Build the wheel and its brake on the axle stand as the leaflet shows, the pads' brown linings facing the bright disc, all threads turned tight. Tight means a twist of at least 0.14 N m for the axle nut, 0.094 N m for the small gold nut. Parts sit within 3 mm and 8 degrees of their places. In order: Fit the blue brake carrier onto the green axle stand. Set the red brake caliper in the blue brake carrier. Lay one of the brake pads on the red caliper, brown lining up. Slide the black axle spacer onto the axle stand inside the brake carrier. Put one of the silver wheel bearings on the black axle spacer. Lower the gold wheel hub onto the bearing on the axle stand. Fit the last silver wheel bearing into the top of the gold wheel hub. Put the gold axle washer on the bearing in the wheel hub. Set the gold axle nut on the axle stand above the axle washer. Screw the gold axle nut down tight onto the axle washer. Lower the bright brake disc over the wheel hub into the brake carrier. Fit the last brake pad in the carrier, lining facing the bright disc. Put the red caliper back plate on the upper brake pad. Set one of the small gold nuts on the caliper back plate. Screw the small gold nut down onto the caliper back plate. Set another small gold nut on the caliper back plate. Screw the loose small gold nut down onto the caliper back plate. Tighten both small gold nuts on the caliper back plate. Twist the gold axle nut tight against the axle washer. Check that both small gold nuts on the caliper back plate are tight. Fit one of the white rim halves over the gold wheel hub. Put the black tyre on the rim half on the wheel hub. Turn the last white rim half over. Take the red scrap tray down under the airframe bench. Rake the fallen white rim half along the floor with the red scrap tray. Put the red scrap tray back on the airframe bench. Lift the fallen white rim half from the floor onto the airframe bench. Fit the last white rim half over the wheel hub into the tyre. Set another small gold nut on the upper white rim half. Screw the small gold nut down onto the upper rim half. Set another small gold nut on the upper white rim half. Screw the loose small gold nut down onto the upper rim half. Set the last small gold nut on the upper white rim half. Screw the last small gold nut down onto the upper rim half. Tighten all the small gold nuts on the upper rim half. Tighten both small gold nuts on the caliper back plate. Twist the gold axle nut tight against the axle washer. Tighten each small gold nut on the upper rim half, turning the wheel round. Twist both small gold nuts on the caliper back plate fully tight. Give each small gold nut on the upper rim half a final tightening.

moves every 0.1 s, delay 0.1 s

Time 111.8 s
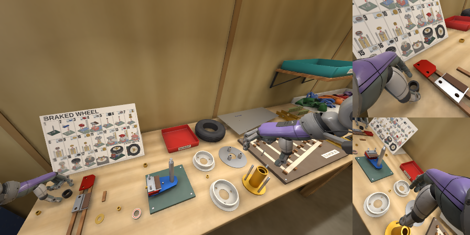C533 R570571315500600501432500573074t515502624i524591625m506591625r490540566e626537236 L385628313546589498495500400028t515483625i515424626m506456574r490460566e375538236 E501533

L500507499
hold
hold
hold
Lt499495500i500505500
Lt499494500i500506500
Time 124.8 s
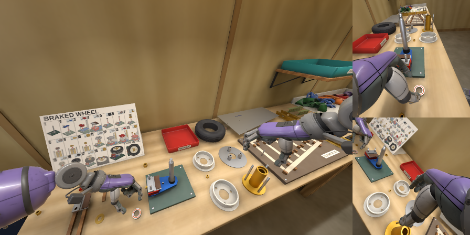C533 R570571315500600501432500573074t515502624i524591625m506591625r490540566e626537236 L462620298530589466425500434028t515483624i515424625m507456574r490460566e381552249 E501533

L503524497
L501518500
L500512500
L499505500
Lt499499500
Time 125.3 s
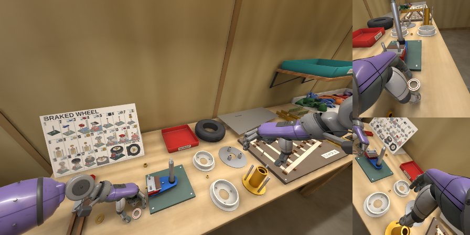C533 R570571315500600501432500573074t515502624i524591625m506591625r490540566e626537236 L464630297530589466425500434029t516484624i515424625m507456574r490460566e383557250 E501533

L500505499i499499500
Lt499497500i500503500
Lt499492499i500507499m500500498r500500498
Lt499489499i500509499m500500497r500500497
Li500509499m500500497r500500497
Lt499491499i500508499m500500497r500500497
Lt498493499i500507499m500500497r500500497
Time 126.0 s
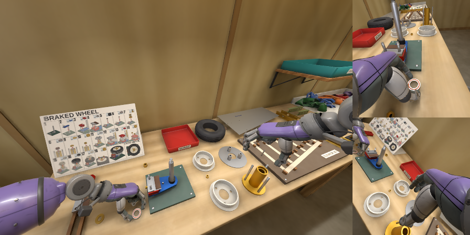C533 R570571315500600501432500573074t515502624i524591625m506591625r490540566e626537236 L464630297530589466425500434019t517477624i516430625m507456571r490460563e383558251 E501533

hold
Lt498494499i500507499m500500497r500500497
hold
Lt498493499m500500497r500499497
hold
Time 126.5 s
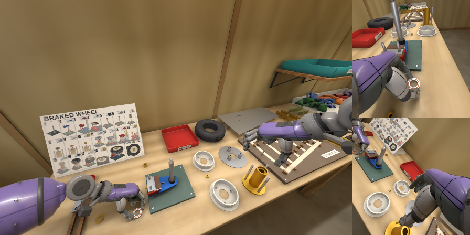C533 R570571315500600501432500573074t515502624i524591625m506591625r490540566e626537236 L464630297530589466425501434015t517475623i516433624m507456567r490460559e383558251 E501533

Li501507499m500500497
Lt499493499i501508499m500499498r500499499
hold
L499504498
Lt498492498i500508498m500499499r500499499
hold
L499503498
L499496498
L499486499
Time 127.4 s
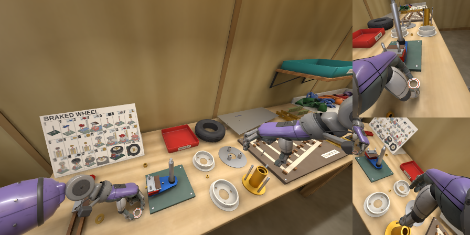C533 R570571315500600501432500573074t515502624i524591625m506591625r490540566e626537236 L464630297530589466425501434015t517474624i515433625m507455563r490457556e383558250 E501533

L501470501t500494499i501507499e494483500
L503458503t501497500i501504500m500501501r500500501
L507452506500501500500t501498500i501503500m500501503r500501502
L509450508t501496500i501504499r500501503
L511448509500502500500t500494499i500505499
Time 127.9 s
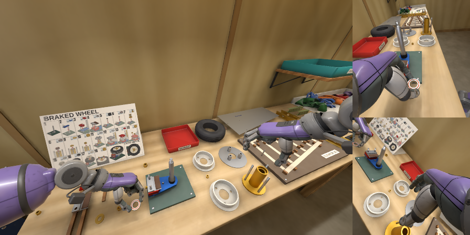C533 R570571315500600501432500573074t515502624i524591625m506591625r490540566e626537236 L466612298529589466424500435016t516475624i516433625m507456565r490458557e381550250 E501533

L512448509i500506498
L514449511500502500500t501492498i501507498m500500499r500499499
L516451513499502500500i501508498m500500498r500499498
L520454516499503500500t500491498i501508498e512495529
L525459521500503499500t500490498i501509498
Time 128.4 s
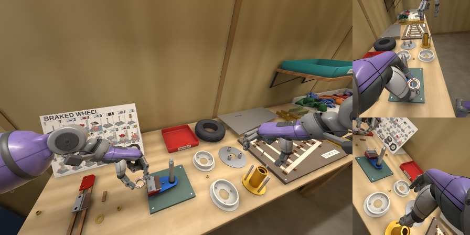C533 R570571315501600501432500573074t515502624i524591625m506591625r490540566e626537236 L473585304528589465422500437015t517474624i515434625m507456564r490457557e383546257 E501533

L532475526500504499500t500492498i501508498m500499499r500500499
L538489531500504500500t500495499i501505499m500499500
L541498534500505500500t500497499i501504499m500500502r500501501
L538503532500504500500t500495499i501505499m500501503r500501502
L527511522500503500500t501494499i501506499
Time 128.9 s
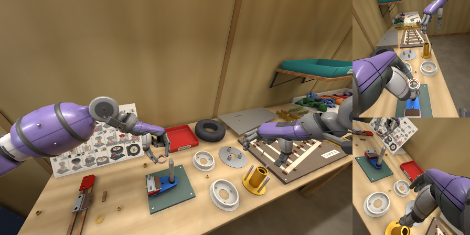C533 R570571315501600501432500573074t515502624i524591625m506591625r490540566e626537236 L491576318525589462417500444016t516475624i515433625m507455564r490458557e397548278 E501533

L515518513501502500500t501492499i501507499
L505515505t501492498i501508498m500500499r500499499
Lt500495499i500505499
L500501500t500496499i500504499m499500500r500500501
Lm500500502r500501502
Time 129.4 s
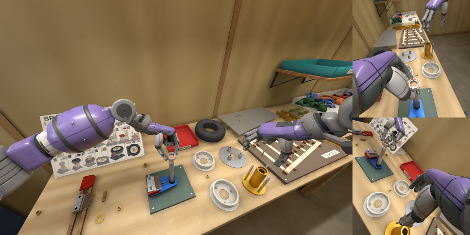C533 R570571315500600501432500573074t515502624i524591625m506591625r490540566e626537236 L497581323524589462416500446015t517474624i515433625m507456565r490457557e406552285 E501533

L500501500r500501502
L500506500499499501500
L500512500499499502500
L500515500e500502500
L500515500
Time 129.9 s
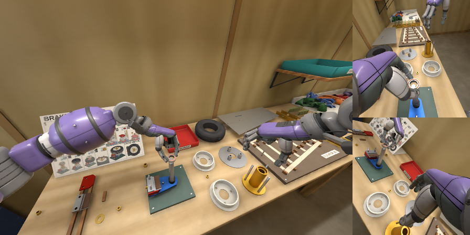C533 R570571315500600501432500573074t515502624i524591625m506591625r490540566e626537236 L497585323523589461416498445015t517474624i515433625m507456567r490458559e406553285 E501533

L499512500
L499509500
L500505500
hold
hold
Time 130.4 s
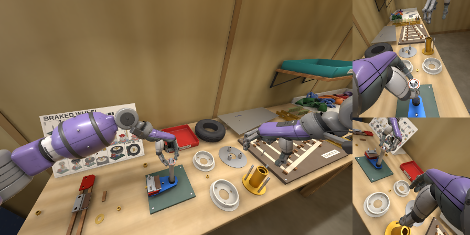C533 R570571315500600501432500573074t515502624i524591625m506591625r490540566e626537236 L497589323523589462417498445015t517474624i515433625m507456567r490458559e406554284 E501533

L500500500
L500502500
L500509500
L500518500
L500524500
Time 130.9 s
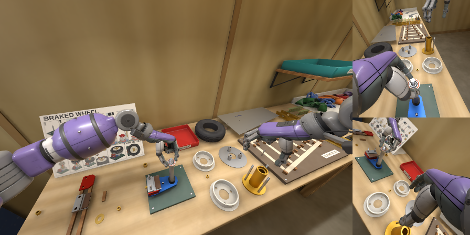C533 R570571315500600501432500573074t515502624i524591625m506591625r490540566e626537236 L497592323523589462417498445015t516474624i515433625m507456567r490458559e406555284 E501533

L500525500
L500524500
L500524500
L501524500
L500524500
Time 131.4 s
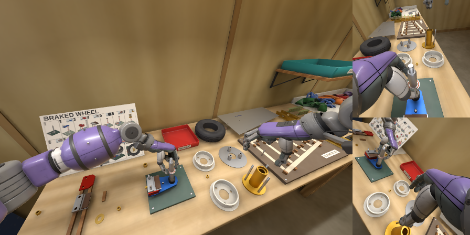C533 R570571315500600501432500573074t515502624i524591625m506591625r490540566e626537236 L497604323523589462417498445015t516474624i515433625m507456567r490458559e407560282 E501533

L500523499
L500522499e502506498
L500516500
L500510500
L500505500
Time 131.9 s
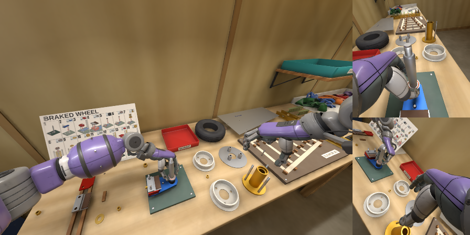C533 R570571315500600501432500573074t515502624i524591625m506591625r490540566e626537236 L497615323523589461417498445015t516474624i515433625m507456567r490458559e409565281 E501533

hold
hold
hold
Lt500498500i500502500
Lt501500500i500501500
Lt500501500i500499500
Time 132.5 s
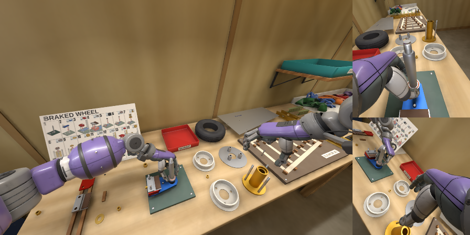C533 R570571315500600501432500573074t515502624i524591625m506591625r490540566e626537236 L497616323523589462417498445016t516475624i515433625m507456567r490458559e409565281 E501533

Lt500502500i500498500
Lt500502500i500497500
Lt500503500i500497500
Lt499505500i500495500m500500502r500501503
Li500495500m500501505r500501505
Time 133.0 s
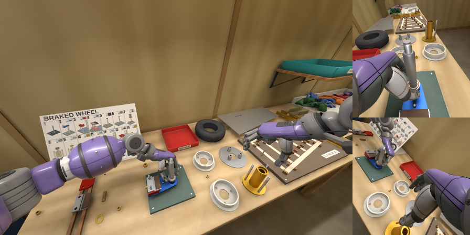C533 R570571315500600501432500573074t515502624i524591625m506591625r490540566e626537236 L497616323523589462417498445021t516478624i515429625m507456567r490458559e409565281 E501533

Lm500500505r500501505
Lm499500504
Lm499500503r500500502
Lm500500502
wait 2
Ri500501500m500499500
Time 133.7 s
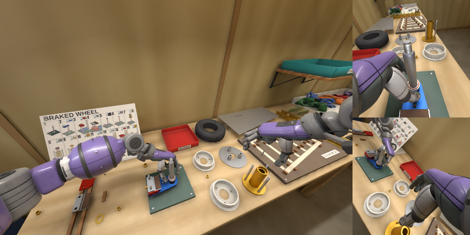C533 R570571315500600501432500573074t515502624i524591625m506591625r490540566e626537236 L497616323523589462417498445026t515482624i515424625m506456574r490460566e409565281 E501533

Rt500497500i498504500m499486497
Rt500492500i495509500m498468483
Rt500488499i493512499m499457461
Rt501489498i494509498m501470457
Rm501487470
hold
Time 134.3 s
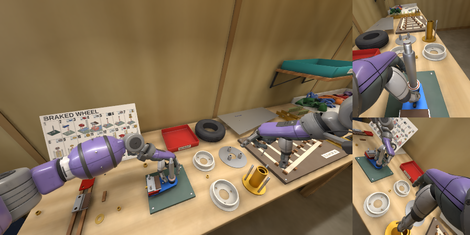C533 R570571315500600501432500573070t515490624i517605624m505546588r490540566e626537236 L497616323523589462417498445026t515482624i515424625m506456574r490460566e409565281 E501533

Rt500499500m500499496
hold
hold
hold
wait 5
L500490500
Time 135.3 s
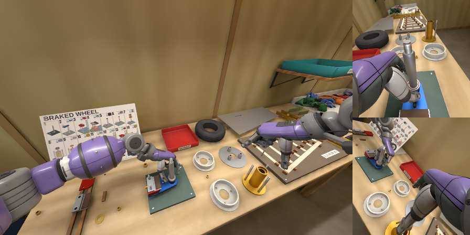C533 R570571315500600501432500573070t515487623i515601625m506543575r490540566e626537236 L497616323523589462417498445026t515482624i515424625m506456574r490460566e409565281 E501533

L500479500
L500467500
L500460500
L500455500
L500455500e496479506
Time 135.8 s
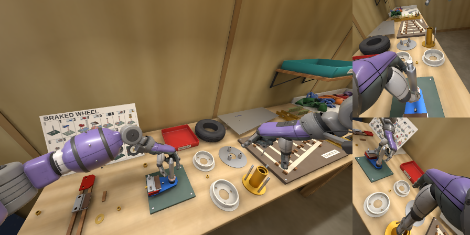C533 R570571315500600501432500573070t515487623i515601625m506543575r490540566e626537236 L497603323523589462417498445026t515482624i515424625m506456574r490460566e407560282 E501533

L500454500e496478507
L497452500e496478506
L489456498501499501500e491480500
L478459498504498503500e485478493
L464473496506497505500e475481483
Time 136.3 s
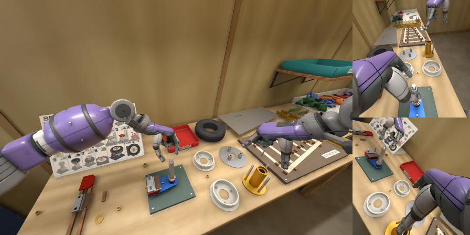C533 R570571315500600501432500573070t515487623i515601625m506543575r490540566e626536236 L495579323523590463417498444026t515482624i515424625m506456574r490460566e404549285 E501533

L453485495508497506500e469484473
L446495494510496507500
L446497494510496508500
L446500494510495508500
L447499495510496508500
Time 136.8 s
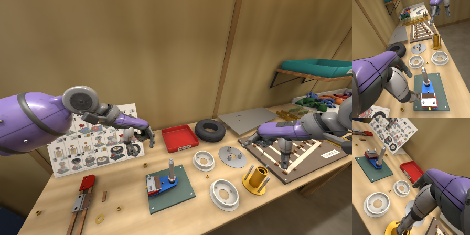C533 R570571315500600501432500573070t515487623i515601625m506543575r490540566e626537236 L471572321515597479421498439026t515482624i515424625m506456574r490460566e389542270 E501533

L447500494510496508500
L449501494509496507500
L453500495508496506500
L463500496506497506500
L479500498504498504500
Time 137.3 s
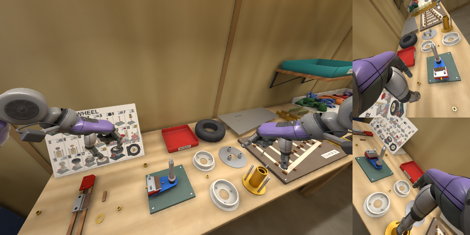C533 R570571315500600501432500573070t515487623i515601625m506543575r490540566e626537236 L443572319503600497426500432026t515482624i515424625m506456574r490460566e378535249 E501533

hold
hold
hold
hold
hold
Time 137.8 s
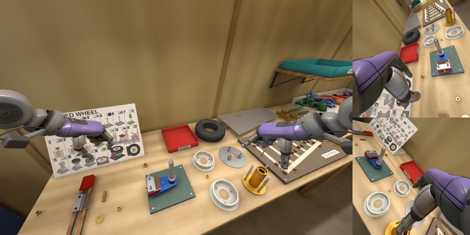C533 R570571315500600501432500573070t515487623i515601625m506543575r490540566e626537236 L438572319500600500428500431026t515482624i515424625m506456574r490460566e377534244 E501533

hold
L500500500
B501497502
B503493505
B504488508
B506484511
B507479514
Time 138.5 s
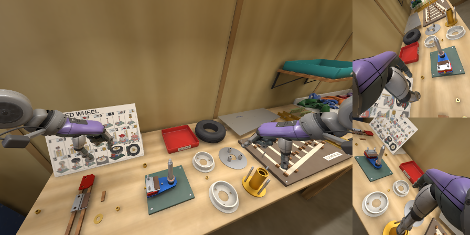C533 R570571315501600501432500573070t515487623i515601625m506543575r490540566e626537236 L438572319500600500428500431026t515482624i515424625m506456574r490460566e376534244 E501533

B509476516
B510473518
B511470521
B512466523
B513465524
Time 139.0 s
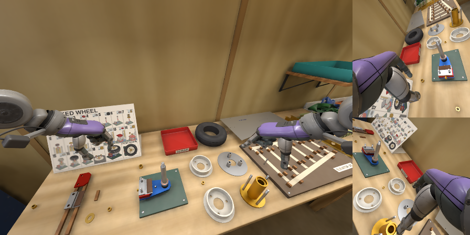C533 R570571315501600501432500573070t515487623i515601625m506543575r490540566e625537235 L438572319500600500428500431026t515482624i515424625m506456574r490460566e375534245 E501533

B514464525
B514462526
B515461527
B515460527
B515461527
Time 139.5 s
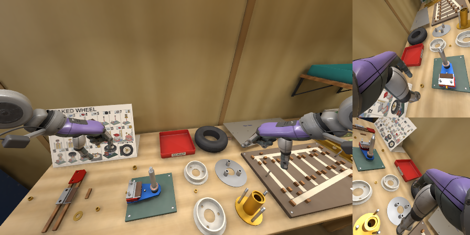C533 R570571315501600501432500573070t515487623i515601625m506543575r490540566e624537235 L438572319500600500428500431026t515482624i515424625m506456574r490460566e375534245 E501533

B514461526
B514462526
B513465524
B513466523
B511470520
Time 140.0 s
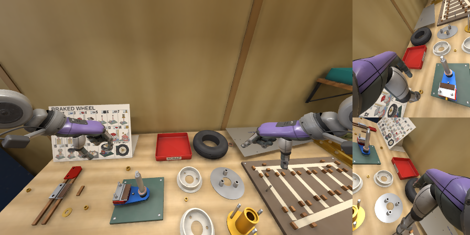C533 R570571315500600501432500573070t515487623i515601625m506543575r490540566e624537235 L438572319500600500428500431026t515482624i515424625m506456574r490460566e375534245 E501533

L499500500 B510473519
B509476517
B507479514
B506483511
B504488508
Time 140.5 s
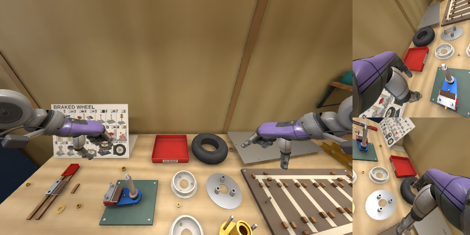C533 R570572315500600501432500573070t515487623i515601625m506543575r490540566e625537235 L438572319500600500428500431026t515482624i515424625m506456574r490460566e376534244 E501533

B503492506
hold
hold
hold
hold
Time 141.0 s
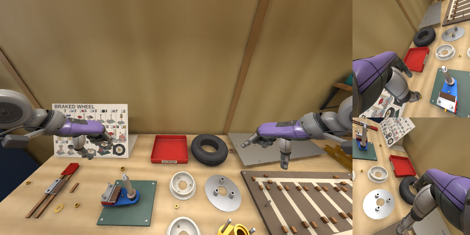C533 R570571315500600501432500573070t515487623i515601625m506543575r490540566e626537236 L438572319500600500428500431026t515482624i515424625m506456574r490460566e377534244 E501533

hold
hold
hold
hold
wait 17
L516502499t500501500i500499500
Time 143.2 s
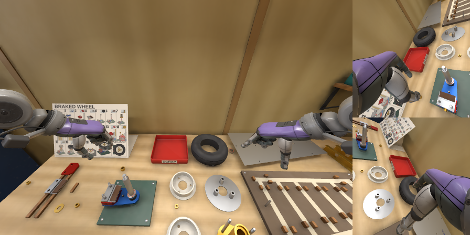C533 R570571315500600501432500573070t515487623i515601625m506543575r490540566e626537236 L438572319500600500428500431026t515482624i515424625m506456574r490460566e377534244 E501533

L533505497t500505500i500495500
L546508496500501500500
L553509496
L556509496
L557508495
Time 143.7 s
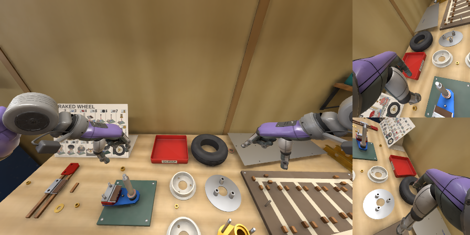C533 R570571315501600501432500573070t515487623i515601625m506543575r490540566e626537236 L455575317500600500427500432033t515486624i515420625m506456574r490460566e380539255 E501533

L557509495500501500500e527515544
L556509494e531513543
L554509492
L553508489
L550508486500501500500
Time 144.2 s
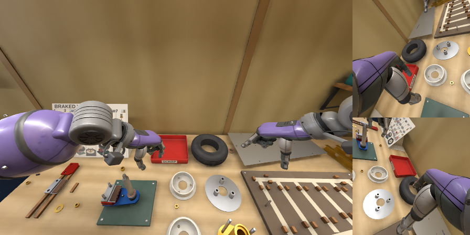C533 R570571315501600501432500573070t515487623i515601625m506543575r490540566e626537236 L484579314499600500426499432034t515486624i515420625m506456574r490460566e396547277 E501533

L547508483
L546508480
L543508478501501499500
L541508475
L538508473e541508515
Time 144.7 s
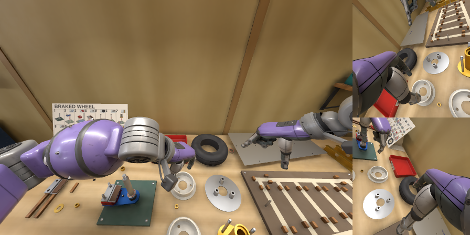C533 R570571315501600501432500573070t515487623i515601625m506543575r490540566e626537236 L509583305500600500426500433034t515486624i515420625m506456574r490460566e417554292 E501533

L536507472500501500500
L536507472
L536508472
L536507472
L536507471500501500500
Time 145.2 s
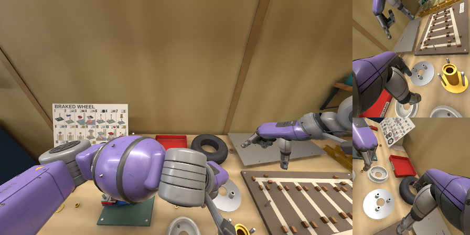C533 R570572315501600501432500573070t515487623i515601625m506543575r490540566e626537236 L528588291500600500425500434034t515486624i515420625m506456574r490460566e440559298 E501533

L536507472
L532507475e541504497
L528506478e534496499
L516503487e520494501
hold
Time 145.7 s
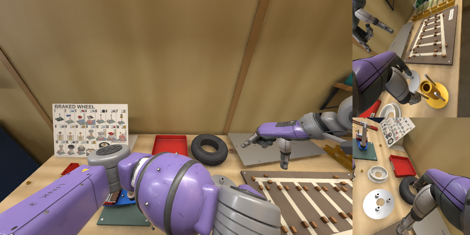C533 R570572315501600501432500573070t515487623i515601625m506543575r490540566e626537236 L545591277499600500424500435034t515486624i515420625m506456574r490460566e462561297 E501533

L500500500
hold
hold
hold
hold
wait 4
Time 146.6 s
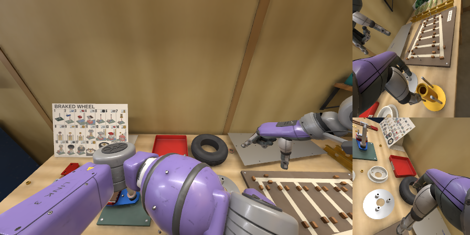C533 R570571315500600501432500573070t515487623i515601625m506543575r490540566e626537236 L547591276500600500424500435034t515486624i515420625m506456574r490460566e464560298 E501533

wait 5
L500513500500501499500
L500526501
L500531501
L500528500
L500522499
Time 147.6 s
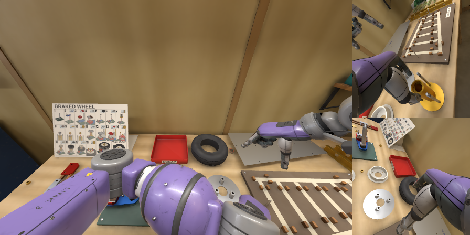C533 R570571315500600501432500573070t515487623i515601625m506543575r490540566e626537236 L547601276500600500424501435034t515486624i515420625m506456574r490460566e462565296 E501533

L500514500
L500507500
hold
L500500500
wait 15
Lt500497500i500502500
Lt500494500i500505500
Li500505500
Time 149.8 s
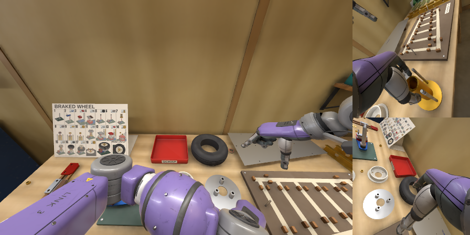C533 R570571315500600501432500573070t515487623i515601625m506543575r490540566e626537236 L547606276501600500424501435033t515486624i515420625m506456574r490460566e460568294 E501533

Lt500496500i500505500
Lt500496500i500505500
Li500505500
Lt500501500i500505500
Lt500497499i500503499
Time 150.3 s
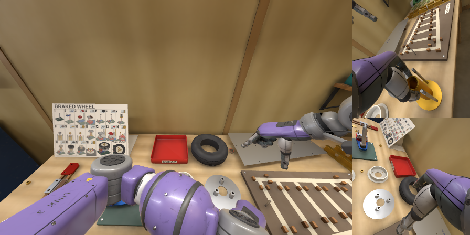C533 R570571315500600501432500573070t515487623i515601625m506543575r490540566e626537236 L547606276501600500424501435024t515480625i515428626m506456574r490460566e460568294 E501533

Lt501486497i502513497m500500498r500500498
Lt502475493i503523493m500500497r500500497
Lt502471491i504527491m500500497r500500497
Lt502472492m500500497r500500497
Lt502472492i504527491m500500497r500500497
Lm500500497r500500497
Lm500500497r500500497
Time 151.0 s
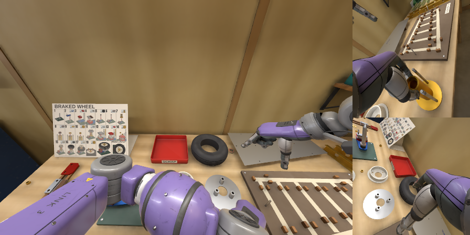C533 R570571315500600501432500573070t515487623i515601625m506543575r490540566e626537236 L547606276501600500424501435020t515478624i516430625m507456569r490459561e460568294 E501533

hold
Lt503471491m500500497r500499498
hold
Lt504471491m500500497r500499498
hold
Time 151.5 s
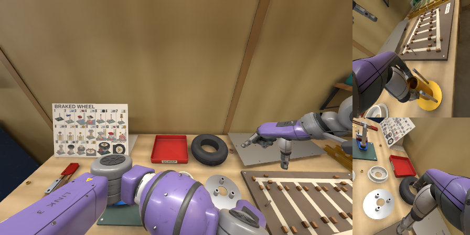C533 R570571315500600501432500573070t515487623i515601625m506543575r490540566e626537236 L547606276501600500424501435020t514478624i517430625m507456565r490459557e460568294 E501533

L500499501
L500492501m500499499r500499499e502493503
L499482501e503488506
L495468502e500483508
L488458504500501500500e495480509
